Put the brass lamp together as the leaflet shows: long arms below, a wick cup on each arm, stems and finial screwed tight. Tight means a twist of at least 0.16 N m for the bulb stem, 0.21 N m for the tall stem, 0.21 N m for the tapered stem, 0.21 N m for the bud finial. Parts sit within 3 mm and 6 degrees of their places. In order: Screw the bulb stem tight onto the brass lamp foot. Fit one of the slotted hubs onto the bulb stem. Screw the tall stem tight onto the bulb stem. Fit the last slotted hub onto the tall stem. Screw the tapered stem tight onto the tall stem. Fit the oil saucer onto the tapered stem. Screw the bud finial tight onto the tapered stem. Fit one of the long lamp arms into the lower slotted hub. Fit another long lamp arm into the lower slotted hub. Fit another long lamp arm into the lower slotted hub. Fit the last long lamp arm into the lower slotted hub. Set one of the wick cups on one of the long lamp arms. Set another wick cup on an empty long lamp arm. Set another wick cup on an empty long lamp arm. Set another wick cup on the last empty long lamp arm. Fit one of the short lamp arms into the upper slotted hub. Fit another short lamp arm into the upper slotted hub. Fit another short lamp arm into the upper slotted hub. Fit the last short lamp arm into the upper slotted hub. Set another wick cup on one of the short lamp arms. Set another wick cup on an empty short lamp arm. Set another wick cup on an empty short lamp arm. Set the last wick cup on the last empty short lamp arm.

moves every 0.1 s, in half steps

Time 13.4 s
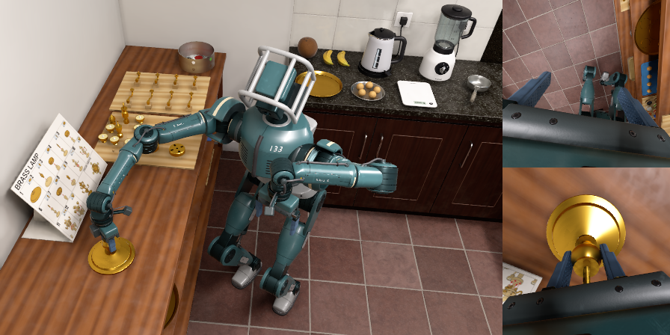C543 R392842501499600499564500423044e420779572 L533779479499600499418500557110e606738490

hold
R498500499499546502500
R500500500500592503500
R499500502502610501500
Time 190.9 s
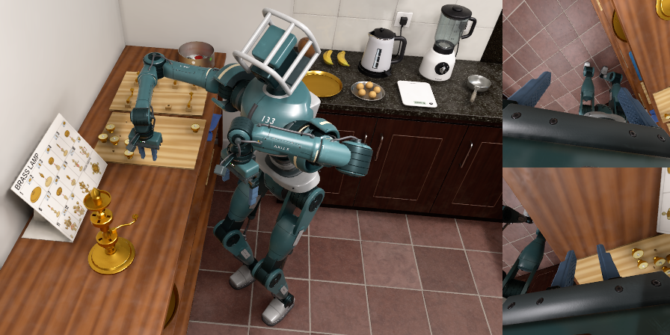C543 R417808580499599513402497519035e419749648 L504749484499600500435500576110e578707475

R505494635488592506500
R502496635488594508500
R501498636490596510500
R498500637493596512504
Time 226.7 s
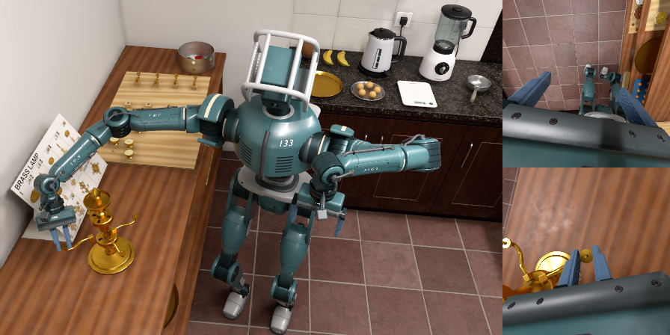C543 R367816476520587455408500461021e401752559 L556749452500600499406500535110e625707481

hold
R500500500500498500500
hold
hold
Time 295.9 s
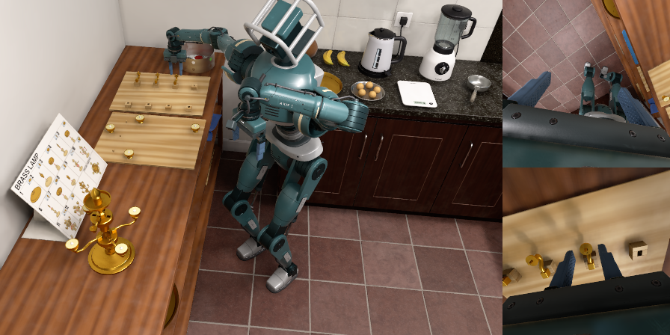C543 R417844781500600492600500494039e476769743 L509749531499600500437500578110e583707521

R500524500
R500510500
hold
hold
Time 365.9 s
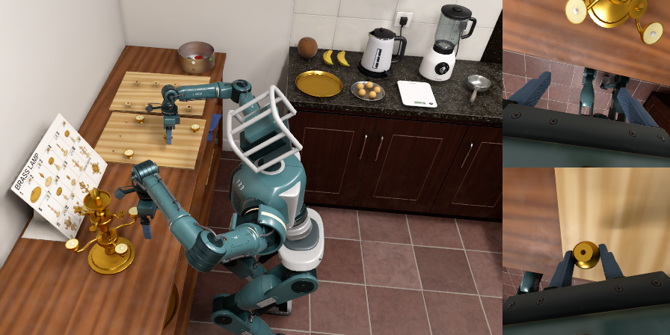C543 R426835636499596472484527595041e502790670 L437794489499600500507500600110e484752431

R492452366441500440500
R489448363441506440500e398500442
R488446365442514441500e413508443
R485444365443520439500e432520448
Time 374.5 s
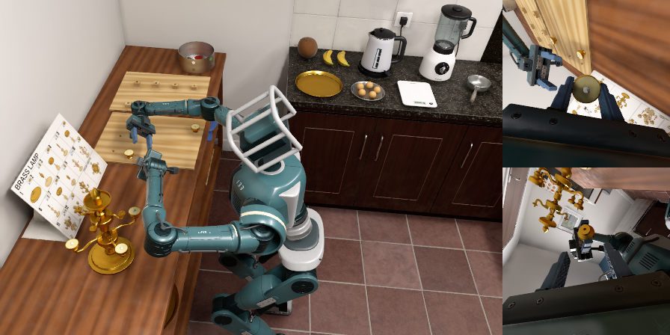C543 R409806595523506403571567521057e472800650 L413809573462559571464561430040e449778460

L500506497495484493500
L501514493488464483500e502464530
L506522489482436468500e503448561
R500500500 L508530486478414454500e503448587
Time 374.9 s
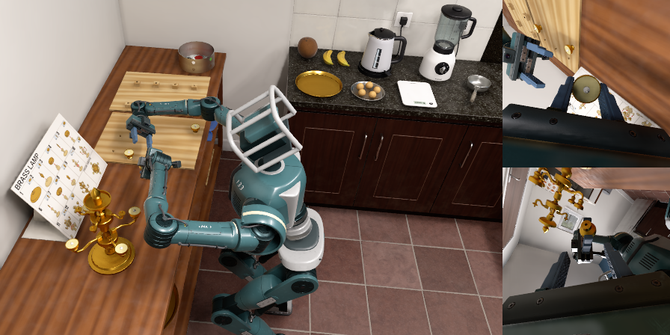C543 R409806595523506403571567521057e472800650 L414812572454569556492559420040e449772467

L514534483481404444500e501462595
L518534484489406440500e499482584
L523534488499408438500
L526532493506412438500
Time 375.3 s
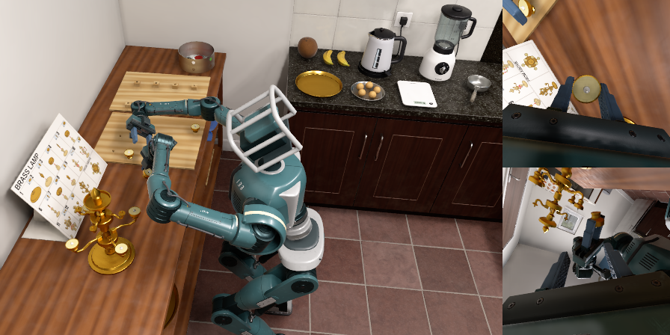C543 R409806595523506403571567521057e472800650 L418819569466592519567538437040e449767484

L527530498517416440500
L524526502525422446500e488532493
L519522502528434456500e490528474
L515516504526448467500
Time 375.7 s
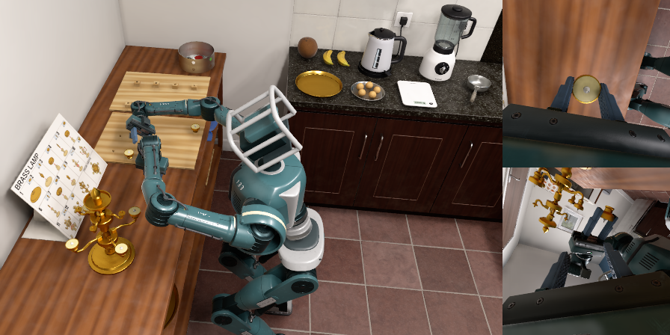C543 R409806595523506403571567521057e472800650 L423825569494597523599509490040e446774484

L509512492518466481500
L504506473509476492500
L499488438504468498500
L494468405500454500500e524468412
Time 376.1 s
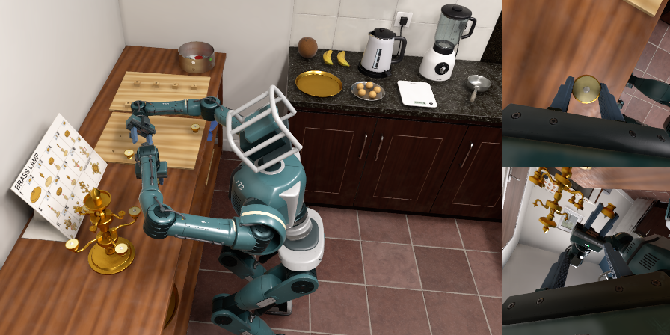C543 R409806595523506403571567521057e472800650 L424826562495595531599500515040e446776473

L495446391500442500500e537452409
L499432392498434499500e546448414
L506418397498430499500e552448426
L507410401498430499500e556448440
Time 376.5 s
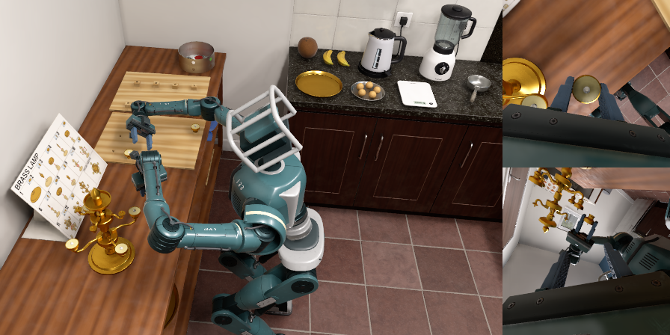C543 R409806595523506403571567521057e472800650 L423812539482595526581499559040e456765454

L502404404497432500500e556450450
L495406407497438498500e551458462
L481410403498446499500e546470465
L467422400498458499500e536484468
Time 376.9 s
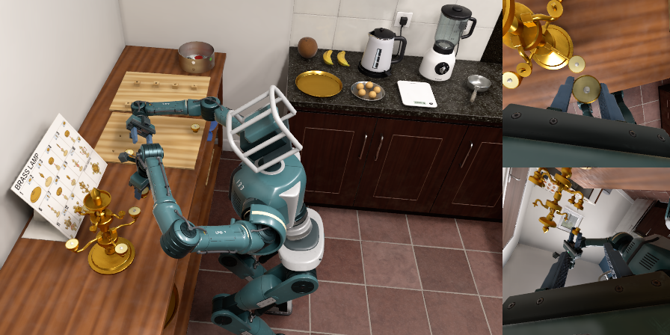C543 R409806595523506403571567521057e472800650 L422792519473595515546499589040e467757444

L453440398497468500500e527494470
L448460405497476500500e519502477
L456482427499486502500e509508482
L469500452500494500500e504510485
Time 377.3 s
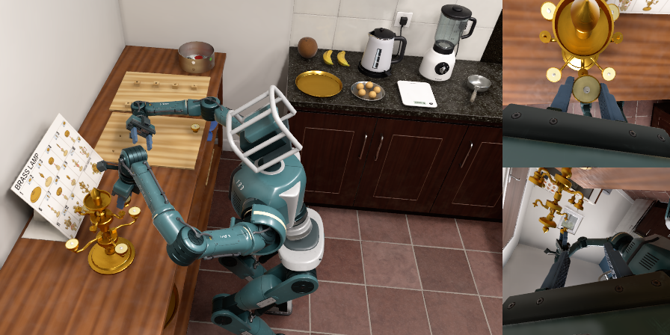C543 R409806595523506403571567521057e472800650 L413783499471595509529499596040e471757438

L485506478
hold
L500500500499500502500
hold
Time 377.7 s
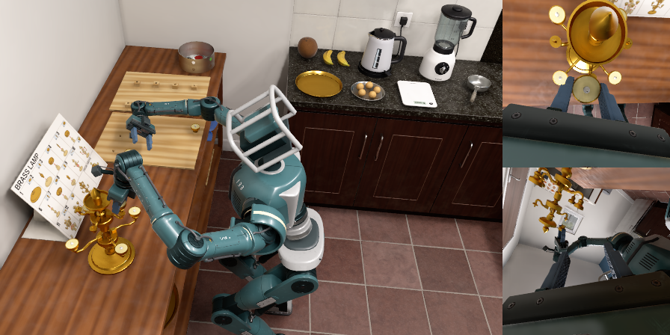C543 R409806595523506403571567521057e472800650 L411784496471595509528500596040e472758437

L498500503
L494512513
L493524522
L494528521
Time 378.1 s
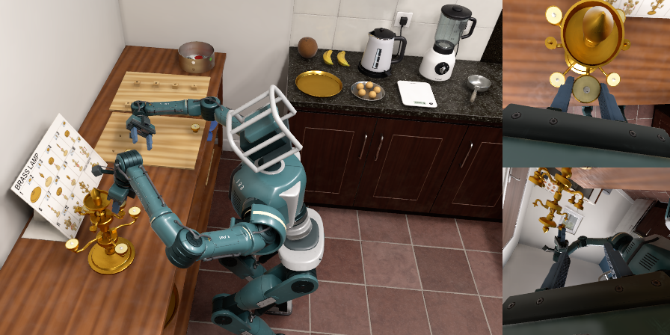C543 R409806595523506403571567521057e472800650 L410786499471595509528500596040e470758438

L498522512
L499516504
L500512500
L500512500
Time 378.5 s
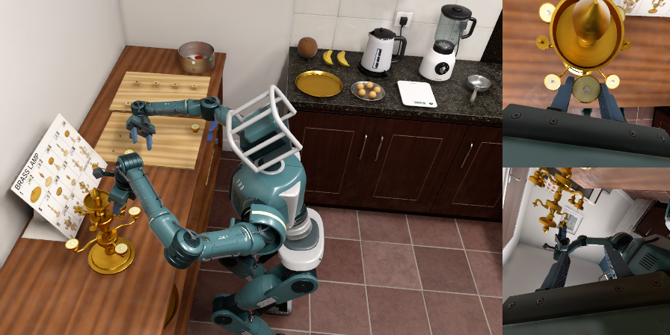C543 R409806595523506403571567521057e472800650 L409790500471595509528500596040e469760438

L500512500
L500508500
hold
hold
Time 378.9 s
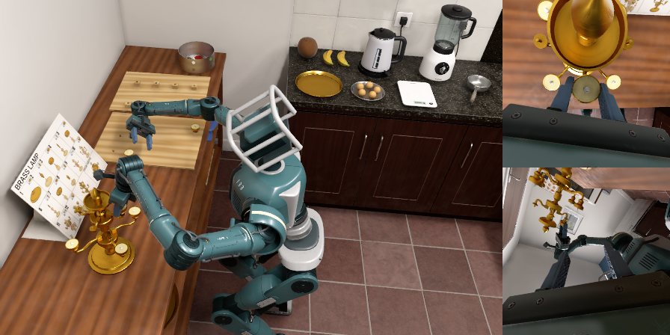C543 R409806595523506403571567521057e472800650 L409792500471595509528500596040e469761438

L500500500
hold
hold
hold
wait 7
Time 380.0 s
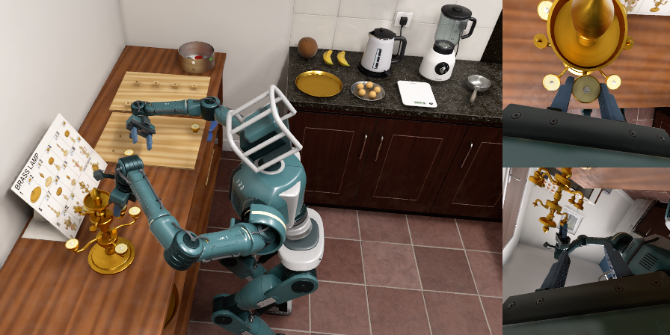C543 R409806595523506403571567521057e472800650 L409792500471595509528500596040e469761438

hold
hold
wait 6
L500506500
L500510500
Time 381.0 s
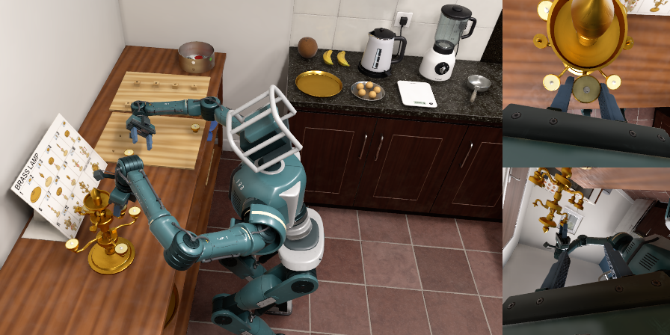C543 R409806595523506403571567521057e472800650 L409793501471595509528500596040e469761438

hold
L500502500500500500515
hold
hold
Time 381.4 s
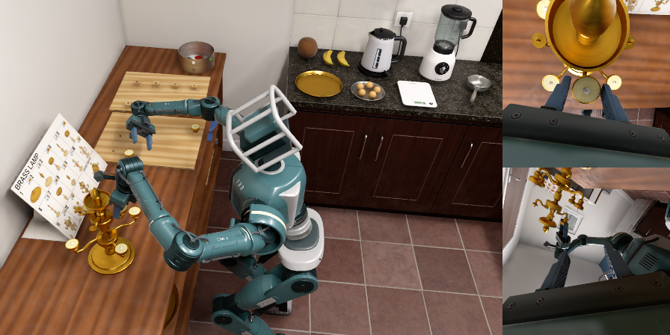C543 R409806595523506403571567521057e472800650 L409793501471595509528500596054e469761438

hold
R502500504500502503500 L500496500
R508504522501508511500 L500478500
R518508545504516521500 L503456500
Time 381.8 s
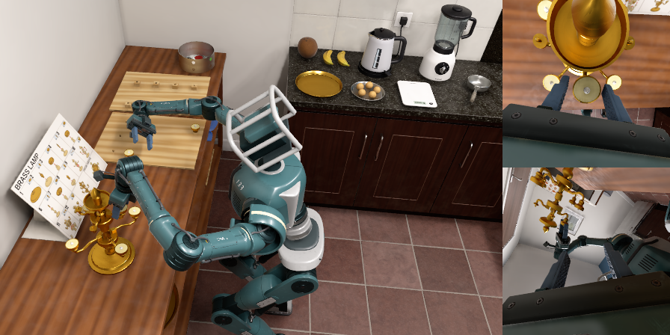C543 R410806597520508402570569520057e474800652 L409792500471595509528500596055e469761438

R531514571511526532500 L517436501e514472511
R535516582514532537500 L530426498
R530512568512528533500 L531436497499498502500
R519510546510520523500e567492535 L521456496
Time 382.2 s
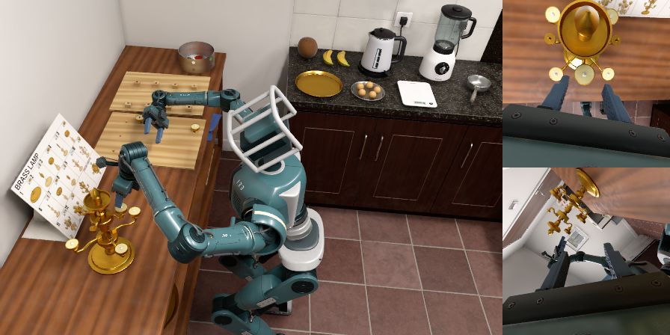C543 R417809612497518402554583513057e493799666 L414778500470595509528500596055e472755440

R508508522507510511500 L508480499
L503494500
R500502500 L500500500
hold
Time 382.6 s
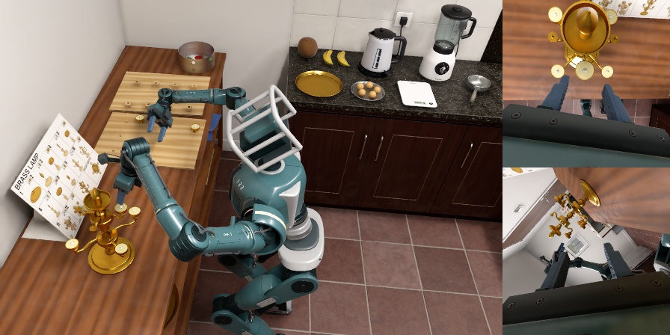C543 R418810615492520402551585513057e497798668 L416775500470595508528500596055e473754440

B500500501
B500501508
B501503520
B502505535
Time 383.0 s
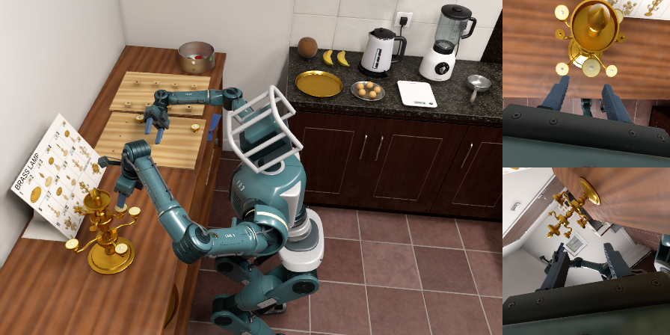C543 R414810609496520402550585515057e494798667 L417775494470595507524500597055e475754438

B502507548
B502509559
B502510567
B502510571
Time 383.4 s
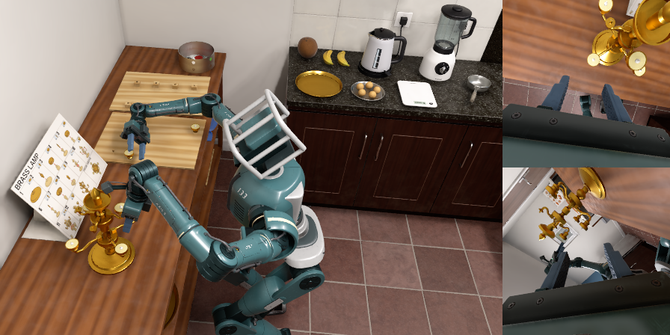C543 R403810582514520403547585524057e472798654 L426775469469595502506500600055e492754425

B503510573
B503510572
B502510568
B502509560
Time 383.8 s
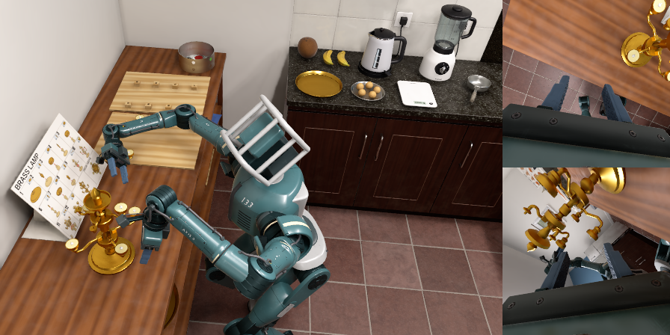C543 R395810549534520408541585534057e448798633 L442775444469595495485500599055e516754414

B502507550
B501505537
B501503522
B500501509
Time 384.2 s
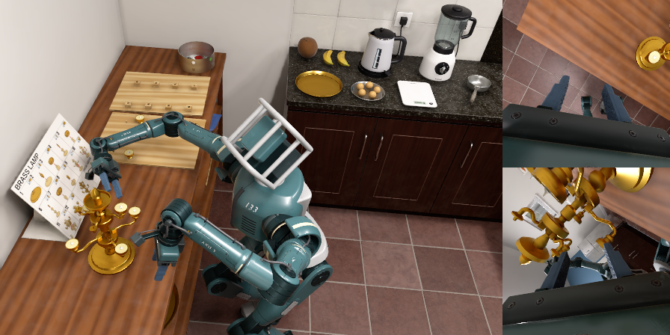C543 R395810533542521412537585538057e436798620 L451775433470595492475500597055e530754410

R499500502
hold
hold
hold
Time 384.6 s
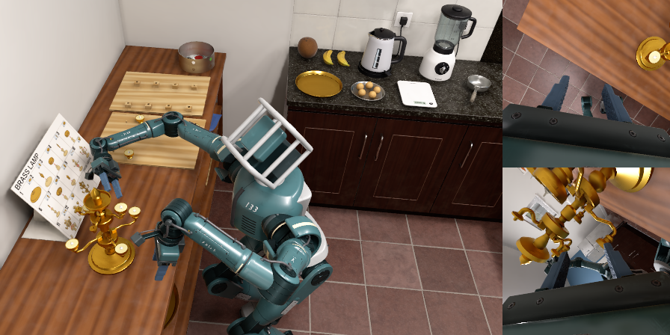C543 R395810533542520412537585537057e436798620 L451775433470595492475500597055e530754410

R495506529507516501500
R488514562514534501500
R483520599522552502500
R479526619527564498500
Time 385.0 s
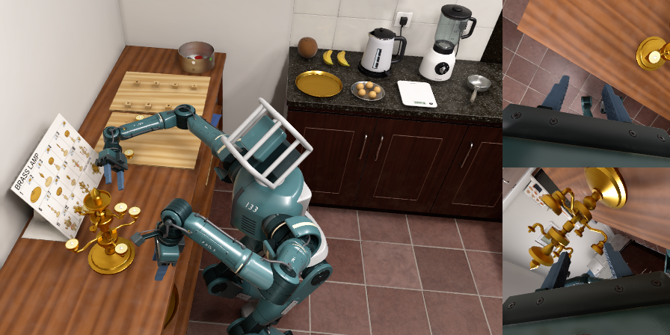C543 R392814549515532406547581535057e447797632 L451775433470595492475500597055e530754410

R478526633528570494500
R478524636527570491500
R478526639527570486500
R480524637522570482500e589502536
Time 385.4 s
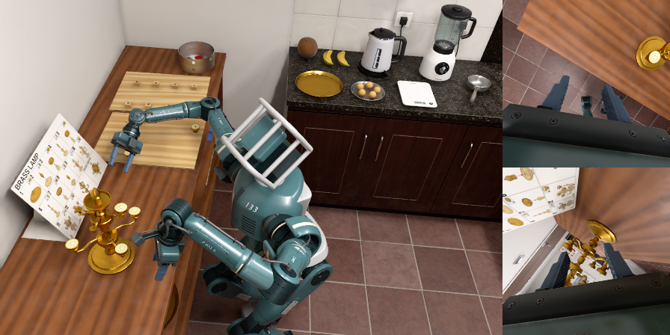C543 R387819578472551419569570519057e471798646 L451775433470595492475500597055e530754410

R482524641519570479500e580500525
R483522643517570475500e567490515
R486520642512570472500e551484510
R488520644505572471500e536482506
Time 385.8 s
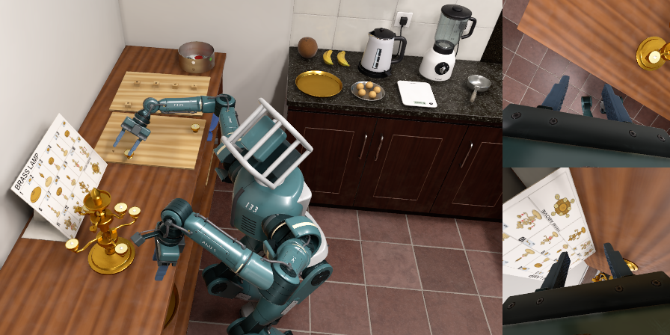C543 R384824609446566447582555485057e486796650 L451775433470595492475500597055e530754410

R488520644501570470500e526480503
R490520643498570470500e510478500
R492518642494570472500e506482499
R492516642490570474500e490482497
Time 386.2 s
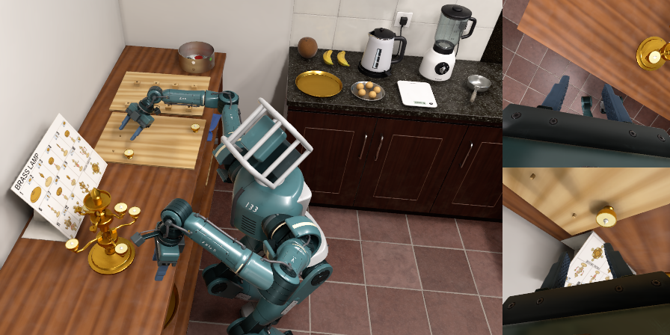C543 R382827641441577475572536441057e490792651 L451775433470595492475500597055e530754410

R493516640483572476500e480488497
R493518637481570479500e471498495
R494518639478570483500e459500493
R494522636476570486500e450504488
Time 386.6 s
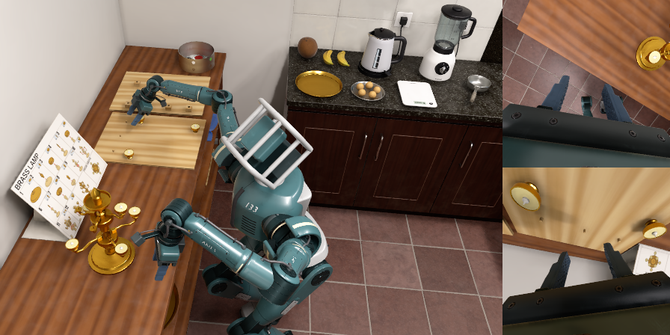C543 R381831671444583493536516408057e484791650 L451775433470595492475500597055e530754410

R491526626476566491500e443514485
R493532612478558495500
R493536579484542500500
R497538546492524501500
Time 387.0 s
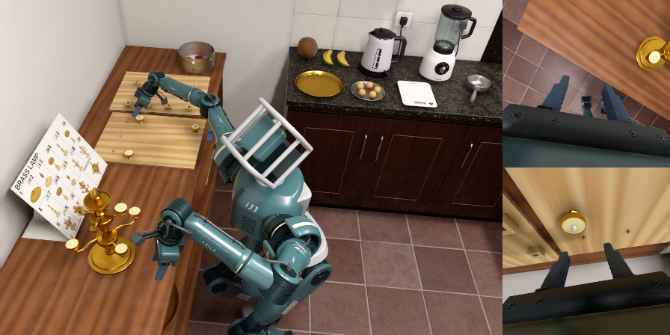C543 R380838691446584501500501400057e471794646 L451775433470595492475500597055e530754410

R497524520497510500500
R496510505
hold
hold
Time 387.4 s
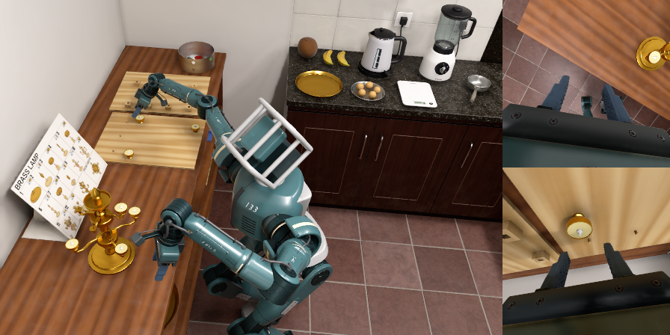C543 R380840693446584502497500400057e469795645 L451775433470595492475500597055e530754410

R510524500
R520548503
R518554507
R509546502498500499460
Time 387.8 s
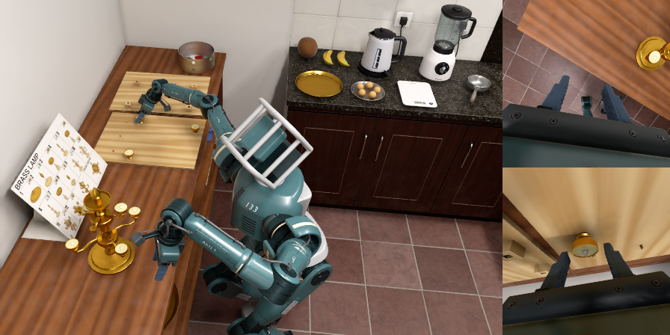C543 R383849694446584502497500400056e472795647 L451775433470595492475500597055e530754410

R501528498498500499460
R498512499500500500460
R500502500500500500460
R500502500500500500490
R500502500500500500490
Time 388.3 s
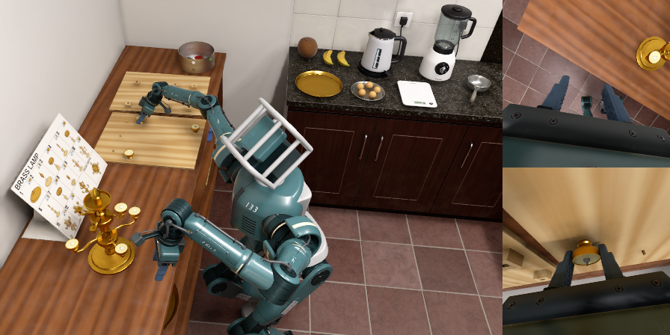C543 R383852694445584501497500400040e471795646 L451775433470595492475500597055e530754410

R500502500500500500490
hold
hold
R499480492500496500500
R499458476500488500500
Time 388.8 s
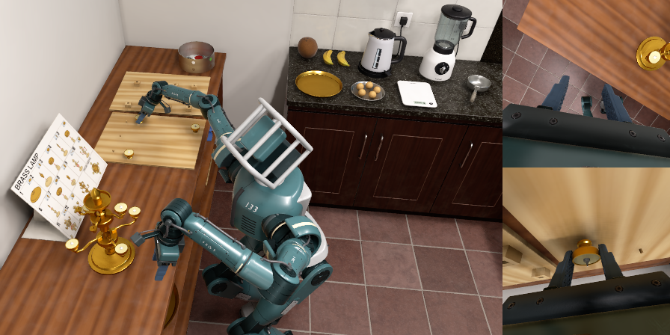C543 R383849692445584500500500400040e472795647 L451775433470595492475500597055e530754410

R499442438500466500500
R498440396500446500500
R499446373500436500500e528494507
R501452365498436499500e512504504
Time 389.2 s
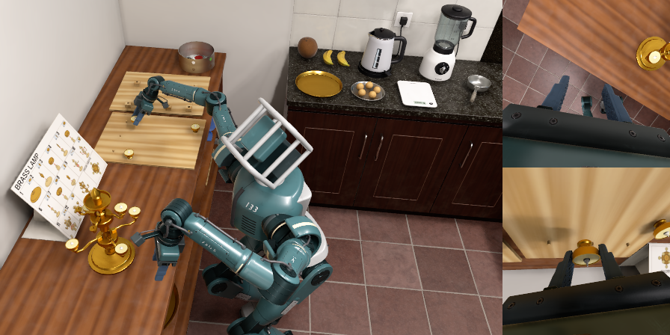C543 R383837670450584480537501407040e478792648 L451775433470595492475500597055e530754410

R500456359498436499500e503500500
R502458360498440499500e491502498
R503458362498444499500
R502458363498448499500
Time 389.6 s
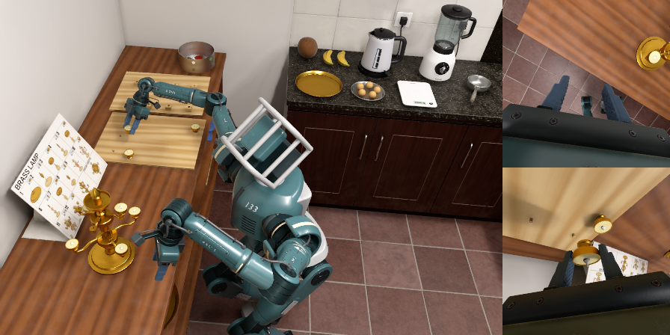C543 R383828641463584461572500431040e477793648 L451775433470595492475500597055e530753410

R503460362498452499500
R505460363497456500500
R506458364497460500500
R507458367500462500500
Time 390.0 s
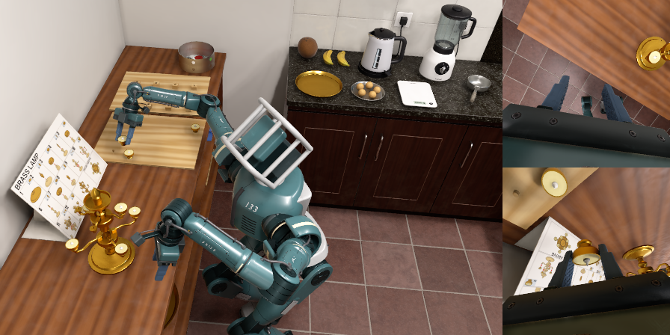C543 R384819612477584451590500457040e470794646 L451775433470595492475500597055e530754410

R507456370500466500500
R508456371500470500500
R511454371498474499500
R510454372498476499500
